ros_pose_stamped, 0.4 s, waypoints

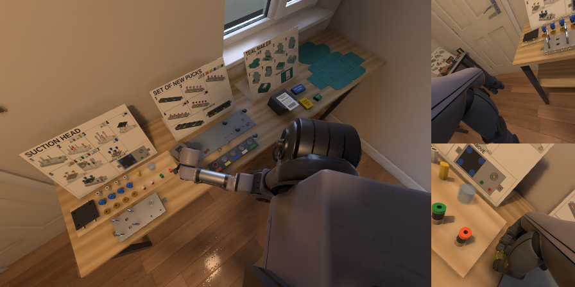R 443 -332 15, 0 0 -100, 86 -50 0, 15, tips 14 30 125, 21 59 126, 5 61 125, -12 41 58, -27 38 53. L 320 310 187, 0 0 -100, -100 0 0, 96, tips 15 12 123, 26 -105 124, 5 -106 125, -16 -106 122, -40 -102 103. Base. Camera 176 -61 865, 11 -43 -89, -97 -25 0
right_pose: {position: {x: 0.4433, y: -0.3323, z: 0.0151}, orientation: {x: -0.867, y: -0.499, z: -0.002, w: 0.002}}
right_gripper: {position: 0.0146}
right_thumb: {thumb_x: 0.0144, thumb_y: 0.0304, thumb_z: 0.1247}
right_index: {index_x: 0.0215, index_y: 0.0590, index_z: 0.1258}
right_middle: {middle_x: 0.0050, middle_y: 0.0610, middle_z: 0.1252}
right_ring: {ring_x: -0.0116, ring_y: 0.0411, ring_z: 0.0584}
right_little: {little_x: -0.0273, little_y: 0.0384, little_z: 0.0532}
left_pose: {position: {x: 0.3203, y: 0.3096, z: 0.1866}, orientation: {x: -0.707, y: 0.707, z: 0.000, w: 0.000}}
left_gripper: {position: 0.0960}
left_thumb: {thumb_x: 0.0150, thumb_y: 0.0120, thumb_z: 0.1231}
left_index: {index_x: 0.0259, index_y: -0.1054, index_z: 0.1244}
left_middle: {middle_x: 0.0050, middle_y: -0.1062, middle_z: 0.1253}
left_ring: {ring_x: -0.0161, ring_y: -0.1064, ring_z: 0.1217}
left_little: {little_x: -0.0397, little_y: -0.1020, little_z: 0.1032}
base: {forward: 0.0000, left: 0.0000, turn_left: 0.000}

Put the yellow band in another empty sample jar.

right_pose: {position: {x: 0.4066, y: -0.3420, z: 0.0437}, orientation: {x: -0.905, y: -0.425, z: 0.015, w: 0.007}}
right_gripper: {position: 0.0004}
right_thumb: {thumb_x: 0.0154, thumb_y: 0.0396, thumb_z: 0.1225}
right_index: {index_x: 0.0215, index_y: 0.0560, index_z: 0.1244}
right_middle: {middle_x: 0.0050, middle_y: 0.0580, middle_z: 0.1240}
right_ring: {ring_x: -0.0114, ring_y: 0.0411, ring_z: 0.0583}
right_little: {little_x: -0.0271, little_y: 0.0385, little_z: 0.0532}
left_pose: {position: {x: 0.3203, y: 0.3099, z: 0.1867}, orientation: {x: -0.707, y: 0.707, z: 0.000, w: 0.000}}
left_thumb: {thumb_x: 0.0150, thumb_y: 0.0119, thumb_z: 0.1231}
base: {forward: -0.0003, left: -0.0004, turn_left: 0.000}
